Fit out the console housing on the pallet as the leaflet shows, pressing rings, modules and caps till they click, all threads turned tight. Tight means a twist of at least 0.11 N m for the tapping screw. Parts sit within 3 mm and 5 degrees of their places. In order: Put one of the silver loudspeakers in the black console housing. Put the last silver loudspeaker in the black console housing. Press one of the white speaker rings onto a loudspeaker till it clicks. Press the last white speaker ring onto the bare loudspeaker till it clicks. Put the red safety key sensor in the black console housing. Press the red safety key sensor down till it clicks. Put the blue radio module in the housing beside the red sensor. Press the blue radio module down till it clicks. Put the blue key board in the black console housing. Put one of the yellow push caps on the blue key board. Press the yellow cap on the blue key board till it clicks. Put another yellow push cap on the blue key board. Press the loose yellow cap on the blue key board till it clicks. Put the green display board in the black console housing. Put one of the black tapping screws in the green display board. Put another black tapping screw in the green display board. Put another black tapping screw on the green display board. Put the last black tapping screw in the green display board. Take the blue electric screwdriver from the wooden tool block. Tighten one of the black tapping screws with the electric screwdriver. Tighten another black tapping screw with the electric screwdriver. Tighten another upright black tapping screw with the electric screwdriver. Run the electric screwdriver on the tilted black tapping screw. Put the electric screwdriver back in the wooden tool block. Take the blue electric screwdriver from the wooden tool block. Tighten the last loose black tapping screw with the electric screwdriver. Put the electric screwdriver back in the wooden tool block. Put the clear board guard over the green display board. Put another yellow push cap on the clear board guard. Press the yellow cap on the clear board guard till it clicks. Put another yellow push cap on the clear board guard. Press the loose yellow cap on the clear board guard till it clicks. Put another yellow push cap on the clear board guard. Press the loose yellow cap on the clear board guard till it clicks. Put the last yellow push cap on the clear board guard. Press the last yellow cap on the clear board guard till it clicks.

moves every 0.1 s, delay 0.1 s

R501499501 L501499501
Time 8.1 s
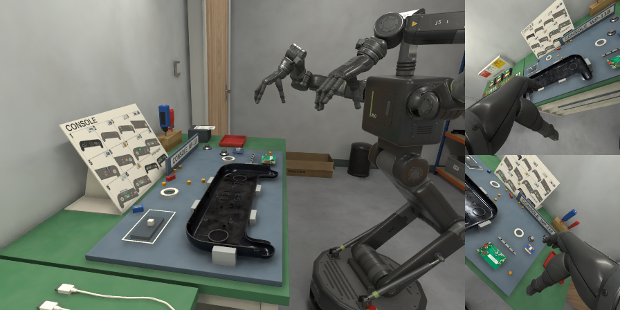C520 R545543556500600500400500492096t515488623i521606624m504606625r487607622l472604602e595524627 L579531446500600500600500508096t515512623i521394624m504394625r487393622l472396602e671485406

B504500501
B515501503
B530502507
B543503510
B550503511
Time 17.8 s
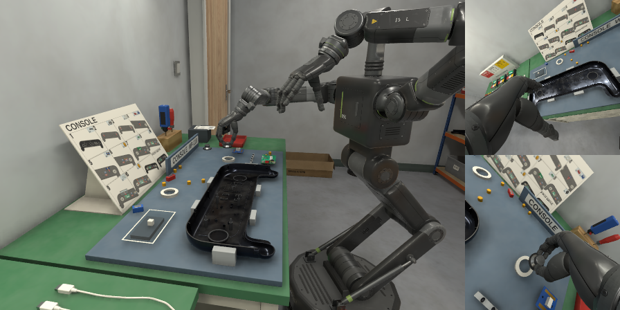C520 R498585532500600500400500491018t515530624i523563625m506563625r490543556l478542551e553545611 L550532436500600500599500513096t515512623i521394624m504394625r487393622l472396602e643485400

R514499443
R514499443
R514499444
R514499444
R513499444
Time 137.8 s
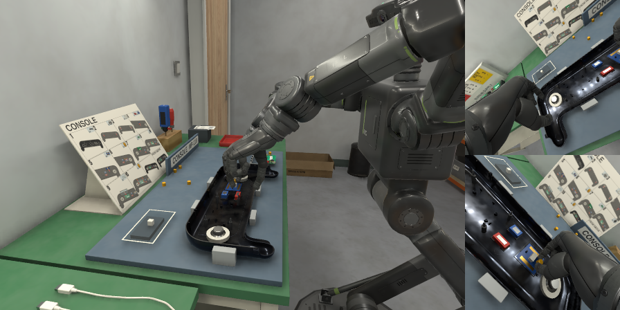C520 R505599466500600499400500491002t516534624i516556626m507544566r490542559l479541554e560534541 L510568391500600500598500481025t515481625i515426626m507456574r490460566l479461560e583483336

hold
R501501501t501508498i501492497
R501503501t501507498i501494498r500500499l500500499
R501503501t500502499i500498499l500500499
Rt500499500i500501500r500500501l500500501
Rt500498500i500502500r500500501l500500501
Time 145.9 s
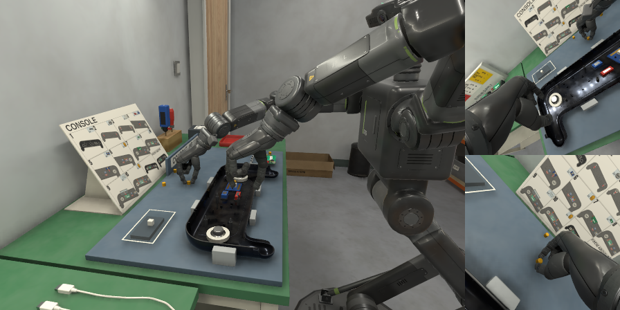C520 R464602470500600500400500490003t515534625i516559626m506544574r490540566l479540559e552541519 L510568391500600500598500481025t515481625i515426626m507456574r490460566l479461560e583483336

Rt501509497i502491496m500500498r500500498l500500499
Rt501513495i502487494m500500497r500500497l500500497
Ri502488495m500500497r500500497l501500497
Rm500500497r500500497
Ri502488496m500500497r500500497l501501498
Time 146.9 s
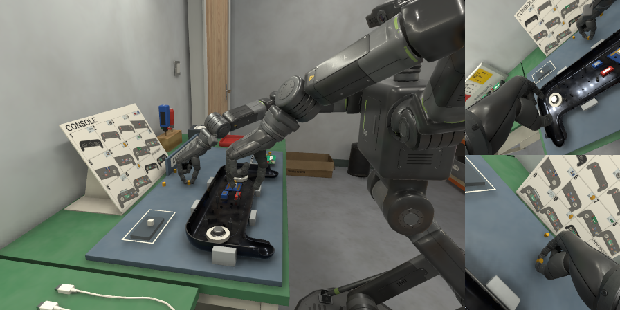C520 R464602470500600500400500490001t515535624i516557625m506544567r490541559l479540553e552541519 L510568391500600500598500481025t515481625i515426626m507456574r490460566l479461560e583483336

R504482500m500500497r500501498l500501498
R510467498t501510497i501490497
R521457494t501507498i501494498m500501498l500501499
R535461490t501506498i501495498r500501500l500500501
R547475486t501507498i501493498m500500501r500501501
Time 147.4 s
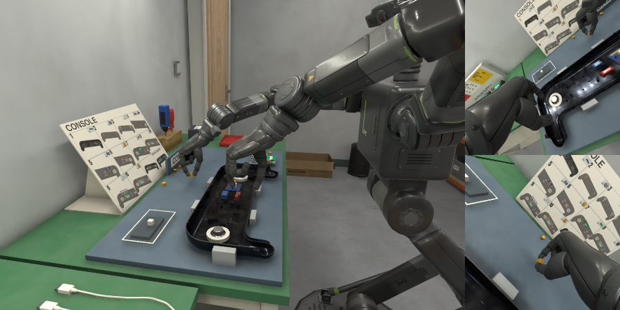C520 R468592469500600500400500490001t515535624i516557626m507544564r490542557l478541551e553534523 L510568391500600500598500481025t515481625i515426626m507456574r490460566l479461560e583483336

R555489483t501508498i501492498
R557496482t501509497i501490497
R555505483t502510497i502489496m500500499r499500499l501501499
R549516485t502511497i502488496
R538525489t501512496m500501498r500501498
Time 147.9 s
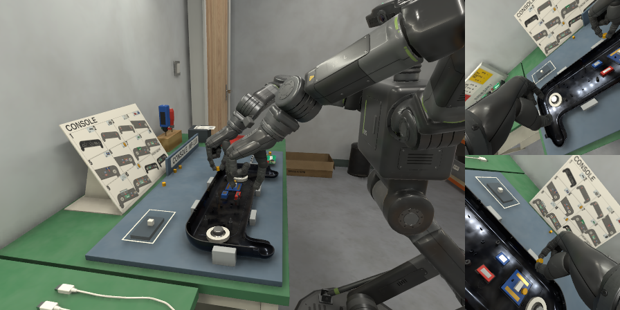C520 R493586460499600500400499490001t515535624i516557626m507544565r490543558l478541552e556527532 L510568391500600500598500481025t515481625i515426626m507456574r490460566l479461560e583483336

R521527494t501510497i502490497l500500499
R508521498t501507498i501494498
R503511500t501505498i501495498m500499502r500499501l500499501
Rm500499503r500499502l501499502
R501499501r500499503
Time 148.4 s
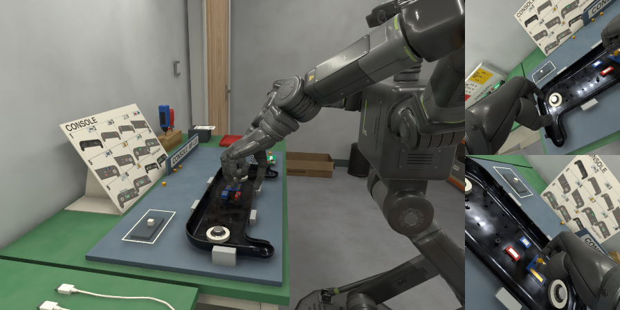C520 R503597457500600500400500491002t515535624i516558626m507545563r490543556l478542551e556532533 L510568391500600500598500481025t515481625i515426626m507456574r490460566l479461560e583483336

Rm500500502l501500502
hold
hold
R500501500
R500503500500500499500
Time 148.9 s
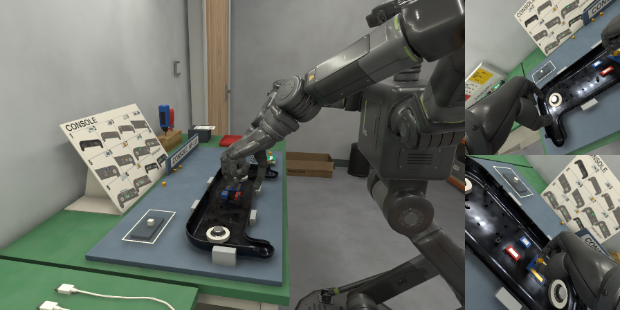C520 R503597457500600500400500490002t515534624i516558626m507544566r490542559l479541554e556532533 L510568391500600500598500481025t515481625i515426626m507456574r490460566l479461560e583483336

R501504500
hold
R501501501
R501501501
hold
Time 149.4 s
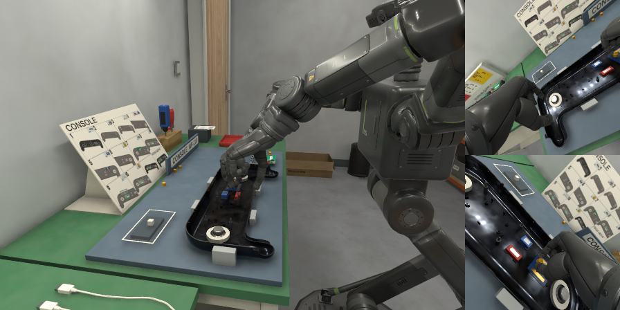C520 R503598457501600500400501490002t515534624i516558626m507544566r490542559l479541554e555533532 L510568391500600500598500481025t515481625i515426626m507456574r490460566l479461560e583483336

hold
hold
hold
hold
R501501501t501509498i501491497
R501503501t501507499i501493498m500500499r500500499l500500499
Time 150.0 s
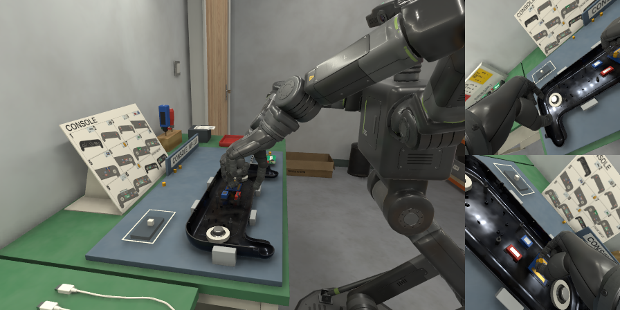C520 R503599457501600500400501490002t515534624i516558626m507544566r490542559l479541554e555533532 L510568391500600500598500481025t515481625i515426626m507456574r490460566l479461560e583483336

R501503501t500502500i500498500l500500499
Rt500499500i500501500m500500501r500500501l500500501
Rt500499500i500501500m500500501r500500501l500500501
Rt500498499i500502499
Rt500498500i500503500
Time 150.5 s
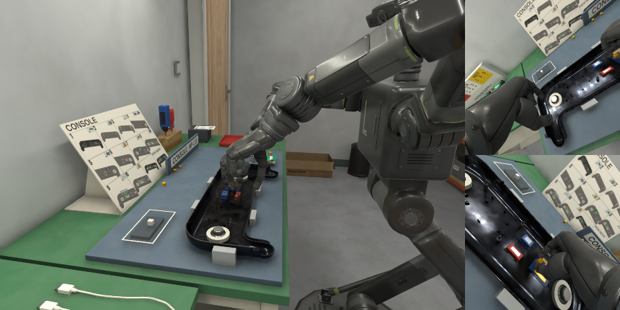C520 R503600457501600500400501490004t516533624i516559626m507544567r490542560l478541554e555534532 L510568391500600500598500481025t515481625i515426626m507456574r490460566l479461560e583483336

Rt500496500i500504500
R501499500t500497500i499505500m500500502r500499501l500500501
Ri499503500r500498503l500500502
Rm500501503r500498503
Rm500500502r500499503l500500502
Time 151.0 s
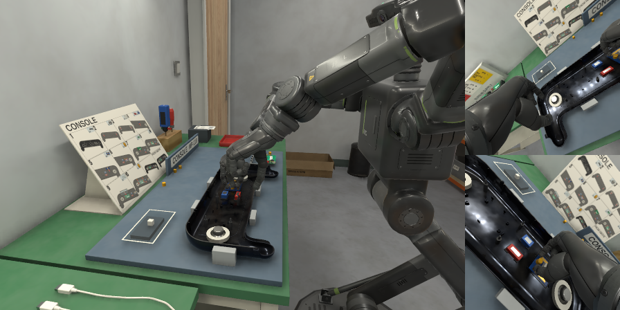C520 R503600457501600500400501490010t515529624i516564625m507544569r490540562l478541555e555534532 L510568391500600500598500481025t515481625i515426626m507456574r490460566l479461560e583483336

R501495501m500500502
R501491501m499500502r500500502l500500502
R501488501m499500502r500500502
R501489501t500502501i500497500m500499503r500500502l501498503
R501493501t499504500i500494500m500499503l501498502
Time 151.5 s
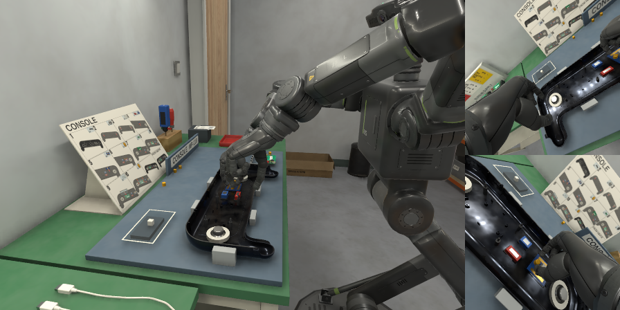C520 R503597457501600500400501490010t515529624i516565626m506544572r490540565l478541558e555532532 L510568391500600500598500481025t515481625i515426626m507456574r490460566l479461560e583483336

hold
Rt500505500i501494500
Rt500504500i500494500
Rt500504500i500494500
Rt500505500i501494499
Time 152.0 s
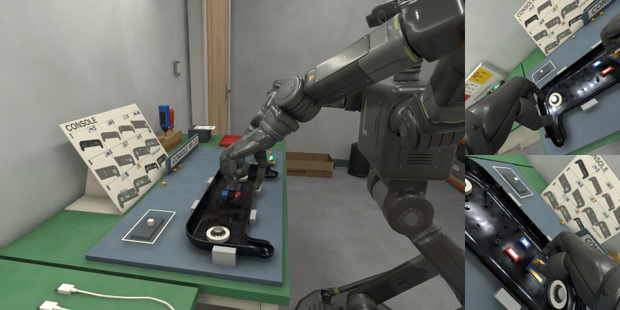C520 R503596457501600500400501490000t515535624i516556626m506544574r490540566l479539560e556531532 L510568391500600500598500481025t515481625i515426626m507456574r490460566l479461560e583483336

hold
Rt500504500
R502503501t500504500i500499500
R502507501t501506498i501495498m500500499r500501499l500500499
R501510501t501513495i502486495m500500497r500500498l500500498
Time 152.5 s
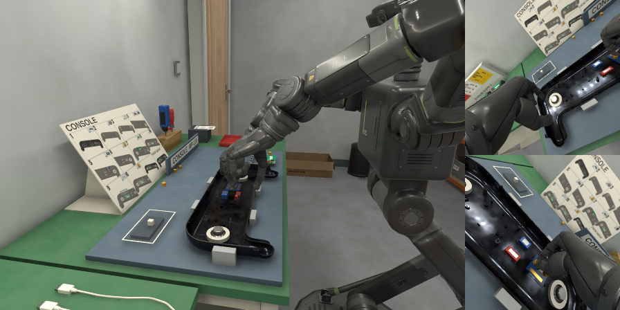C520 R503597457501600500400501490000t515540625i517552626m506544574r490540566l479539560e556532532 L510568391500600500598500481025t515481625i515426626m507456574r490460566l479461560e583483336

R501510501t502519492i503480492r500500497l501500497
R502511501t502520491i504480491m500500497r500500497
R502512502t503520492m500500497r500500497l501500497
Rt503521492i504480491m500500497r500500497
Ri504480491m500500497r500500497l500500498
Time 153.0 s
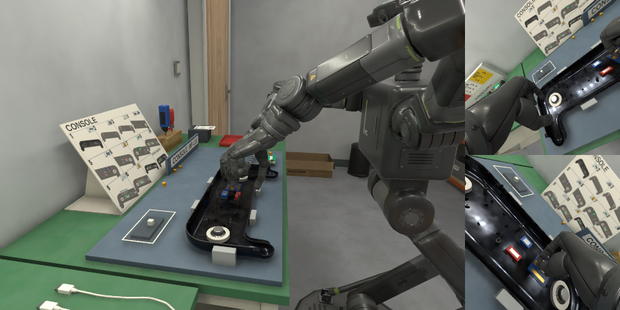C520 R503598457500600500400499490000t514541624i517550625m506544570r491540562l479539556e555533532 L511568391500600500598500481025t515481625i515426626m507456574r490460566l479461560e583483336

Rm500500497r500500497l500500498
R501512502m500500497l500500498
Rm500500497r499501498l500501498
Rt503517494i503485494m500500497
Rt503521492i504480491m500501498l500501499
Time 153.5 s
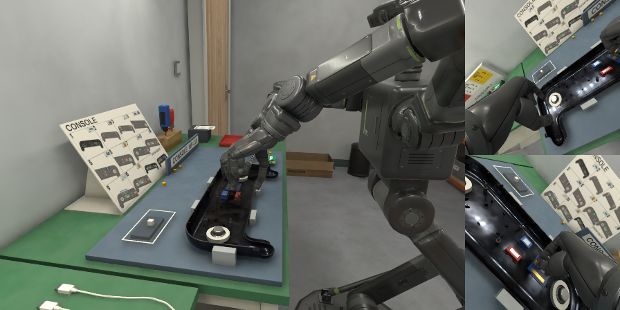C520 R503598457500600500400500490000t514541624i517550625m506544565r490540558l479540553e555533532 L511568391500600500598500481025t515481625i515426626m507456574r490460566l479461560e583483336

Rt502513496i502489496r500502499l500501499
Rt502509498i501494498m500500502r500502501l500501501
R501509502t502507498i501495498m500499504r500500503l500500502
R501505502t502509498i501493498m500499505l500499503
R501501502t502506498i501495498
R501496502m500500503r500500503l501499503
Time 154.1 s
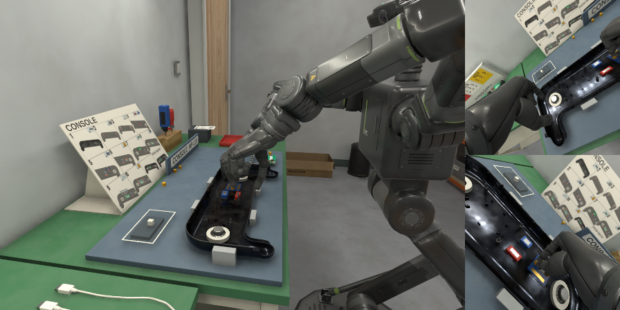C520 R503598457500600500400500490000t514541625i517550625m506543567r490541560l478540554e555533532 L511568391500600500598500481025t515481625i515426626m507456574r490460566l479461560e583483336

R501491502t503521492i504481492m500501500r500501500l501500500
R501485502t503522491i504479491m500500497r500501498l501501498
R502483501
R501483500500500501500t503517494i503483493m500500497r500501497l500501498
R501488500m500501498l500501498
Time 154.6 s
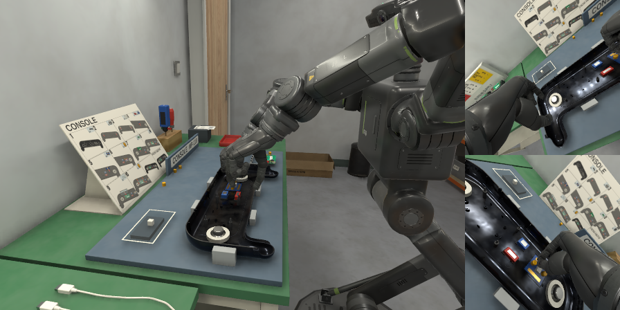C520 R503593457501600500400501490000t513543624i517551625m506544567r490542560l479541554e556530533 L510568391500600500598500481025t515481625i515426626m507456574r490460566l479461560e583483336

R501494501t504516494
Rt503514495i501485494
Rt503511496i501488495m500500498r500500499l500500499
Rt502505498i501495498m500500497r499501498l500501498
Rt502502498i501497499m500500501r500500501l500500501
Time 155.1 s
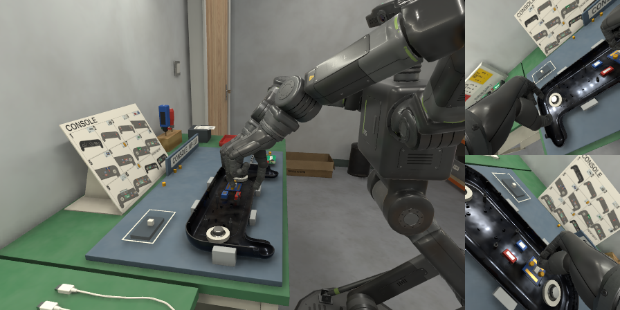C520 R503590457500600500400500490000t513542625i517551626m506545564r490543557l478542552e556528533 L510568391500600500598500481025t515481625i515426626m507456574r490460566l479461560e583483336

Rt502504498i501496499m500499504r500499503l501499503
B500501500
Rr500499502 B500508501
Rt501504499m500500501l500499501 B500520502
B500534503
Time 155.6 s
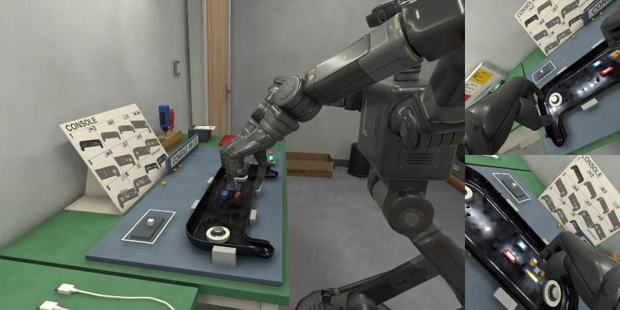C520 R503590456500600500400500490000t514541624i518552626m506544567r490542560l479541554e556528532 L510568390500600500598500481025t515481625i515426626m507456574r490460566l479461560e583483335

Rm500500501 B500544504
Rt501504498i500497499 B500547505
B500544505
B501535503
B501523502
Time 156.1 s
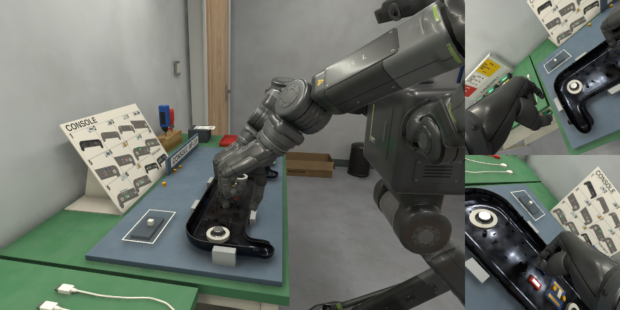C520 R499591431500600501401500489000t514540624i518551626m506544568r490541560l478540554e550528509 L507569365500600501598500482025t515481625i515426626m507456574r490460566l479461560e581483313

hold
hold
hold
Ri500499499
hold
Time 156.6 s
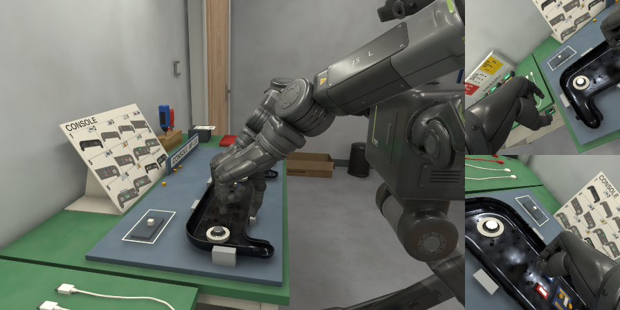C520 R498590428500600500401500489000t514540624i518550625m506544568r490541560l478540554e549528504 L506568362500600500598500482025t515481625i515426626m507456574r490460566l479461560e580483307

Rt501504498
Rt501503499i501501500m500500501r500500501l501500501
Rt501504499
Ri500501500
hold
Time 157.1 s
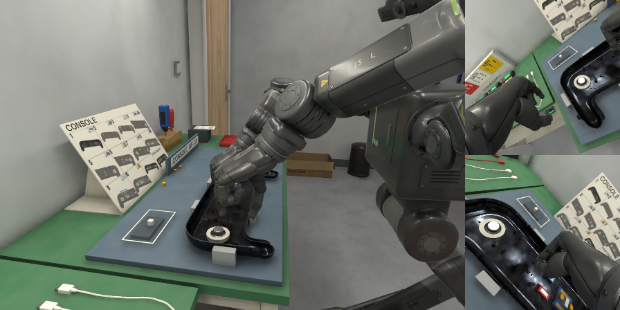C520 R498591426500600501401500488000t514539624i519549625m506544569r490541561l479540555e549528503 L506568360500600501598500483025t515481625i515426626m507456574r490460566l479461560e580483307

Rt501504498
hold
hold
R506498510500501500500i501502500
R511498520499502500500t500495501i500511503m500500501r500499501l500500501
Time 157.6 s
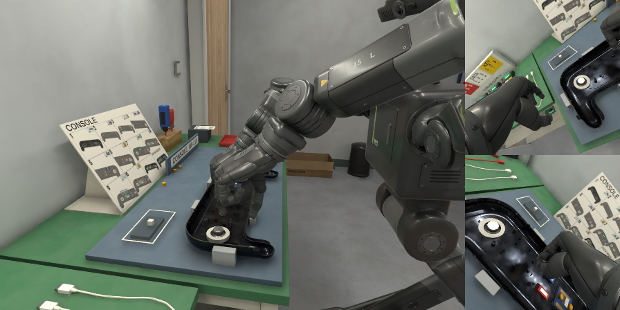C520 R498591426500600501401500489000t514538623i518549625m506544569r490541561l479540555e549528503 L506568360500600500598500483025t515481625i515426626m507456574r490460566l479461560e580483307

R517498535499503500500t500479501i499527503m500500504r500500502l500500502
R521498545500503500500t500471501i497534501m500500505r500500502l500500503
R523497550500504500500i497525498r500500502l500500502
R524497551500504500500t501488499r500500502l500500502
R524497551500504500500t501497499i499504498r500500502
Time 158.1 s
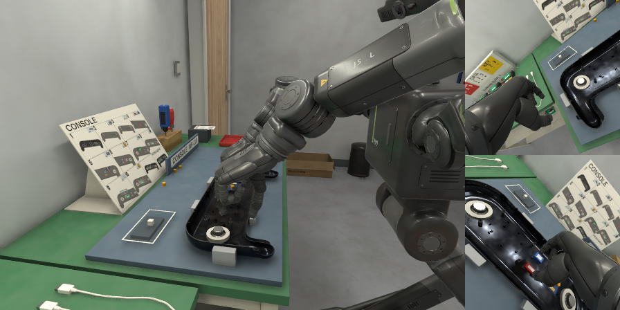C520 R505590443500600500400500493034t514513625i516580628m506544574r490541564l479540558e557527519 L506568361500600500598500483025t515481625i515426626m507456574r490460566l479461560e580483307

R524498551500504500500
R523498551500505500500i500499500r500499501l500499501
R523498552500505499500
R523497552501504499500i500499500
R524498552501504499500t500501501e550499532
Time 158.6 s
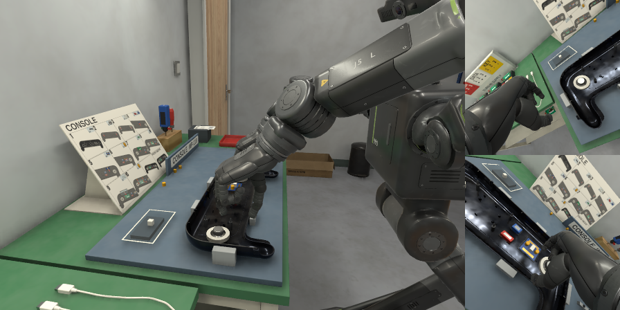C520 R517589469500600499400500501038t515510624i515583626m506544574r490540566l478539560e576528540 L506568361500600500598500483025t515481625i515426626m507456574r490460566l479461560e580483307

R524498551500504500500e554500529
R523498551500504500500
R523497551500504500500
R523497551500504500500
R523498551500504500500
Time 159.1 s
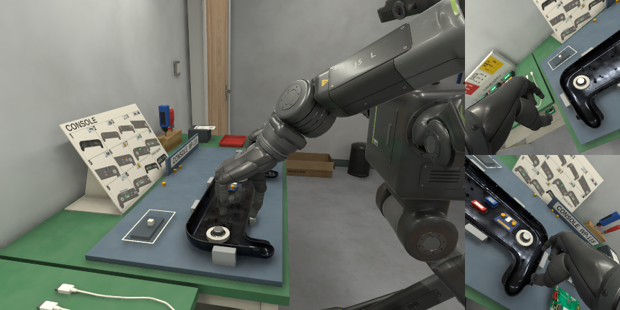C520 R529588495500600500400500508037t515511625i515583626m506544574r490540566l478539560e603529554 L506568361500600500598500483025t515481625i515426626m507456574r490460566l479461560e580483307

R523498551501505499500
R523499550501505499500
R520500546500504500500
R514508533
R507514517500501500500
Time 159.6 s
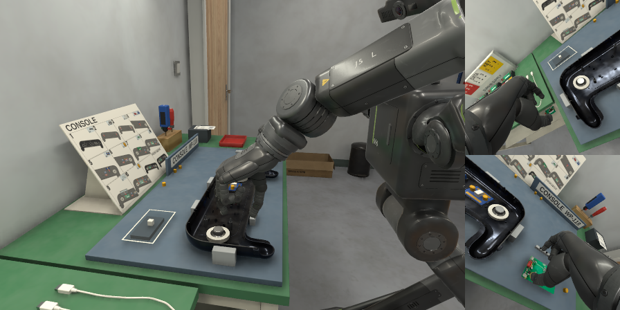C520 R541588522500600500401500516037t515511625i515583626m506544574r490540566l478539560e635535557 L506568361500600500598500483025t515481625i515426626m507456574r490460566l479461560e580483307

R502512505
hold
hold
hold
R500499500
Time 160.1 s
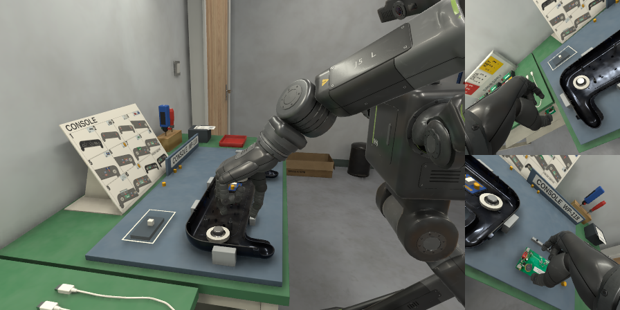C520 R542592524500600500401500516037t515511625i515583626m506544574r490540566l478539560e636535557 L506568361500600500598500483025t515481625i515426626m507456574r490460566l479461560e580483307

hold
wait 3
R498500499
hold
hold
hold
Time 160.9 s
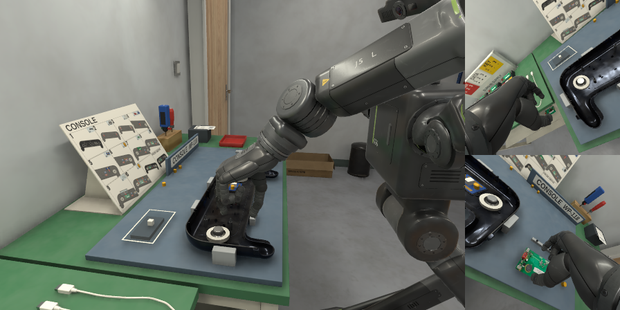C520 R542592524500600500401500517037t515511625i515583626m506544574r490540566l478539560e636535557 L506568361500600500598500483025t515481625i515426626m507456574r490460566l479461560e580483307

R499505499
R499511499
R499516499
R499516500
R499512500
R499508499500501499500
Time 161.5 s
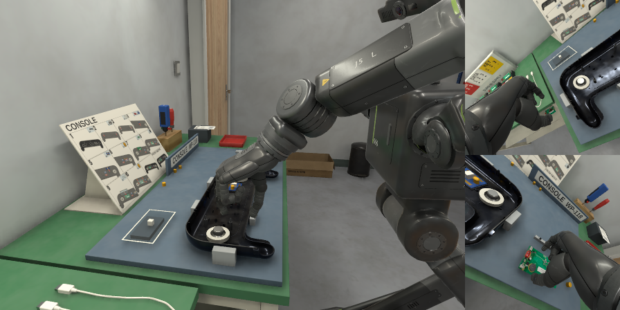C520 R541597524500600500401500516037t515511625i515583626m506544574r490540566l478539560e634535557 L506568361500600500598500483025t515481625i515426626m507456574r490460566l479461560e580483307

hold
hold
Ri500499500
Rt501499500i500495500
Ri500490500
